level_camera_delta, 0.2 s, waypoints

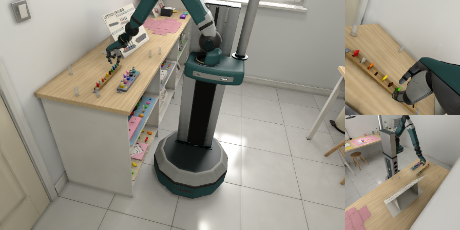R -303 625 1269, 0 100 0, -97 0 23, 12, tips 15 28 125, 15 66 125, 6 43 74. Base. Camera 1526, 4 62 79, 100 -6 0

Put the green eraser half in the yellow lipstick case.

R477512531504500499499t500500500i500500500m500500499 B500500500
